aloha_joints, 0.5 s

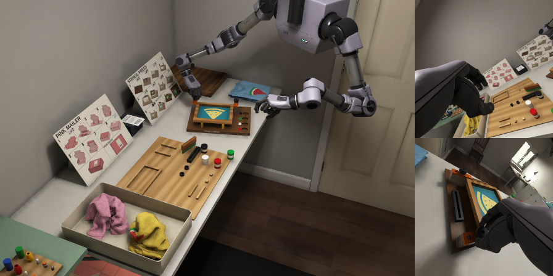R joints 9 42 50 75 -91 -129, 288 -538 100, 0 0 -100, -11 99 0, 25, tips 15 26 124, 22 66 126, 5 66 126, -11 40 66, -27 37 59. L joints -9 30 136 64 -57 -25, 434 181 411, 35 -41 -84, -54 65 -54, 40, tips 15 -19 124, 23 -74 126, 5 -74 125, -11 -40 66, -27 -38 59. Torso joints 763. Base. Camera 1602 1328 1450, -49 -65 -59, -80 60 1
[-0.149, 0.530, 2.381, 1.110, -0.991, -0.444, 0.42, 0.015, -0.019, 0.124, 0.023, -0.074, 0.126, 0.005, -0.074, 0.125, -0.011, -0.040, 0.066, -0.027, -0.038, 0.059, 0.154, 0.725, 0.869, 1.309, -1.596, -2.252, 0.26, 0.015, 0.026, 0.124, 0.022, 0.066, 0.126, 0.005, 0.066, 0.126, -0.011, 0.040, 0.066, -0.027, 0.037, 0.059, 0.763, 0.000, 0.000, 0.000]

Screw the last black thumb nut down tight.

[-0.150, 0.531, 2.381, 1.110, -0.990, -0.444, 0.42, 0.015, -0.020, 0.124, 0.023, -0.074, 0.126, 0.005, -0.074, 0.125, -0.012, -0.040, 0.066, -0.027, -0.038, 0.059, -0.023, 0.801, 1.027, 1.538, -1.361, -1.954, 0.07, 0.016, 0.041, 0.121, 0.021, 0.058, 0.124, 0.005, 0.060, 0.122, -0.011, 0.040, 0.060, -0.027, 0.037, 0.056, 0.763, 0.000, 0.000, 0.000]
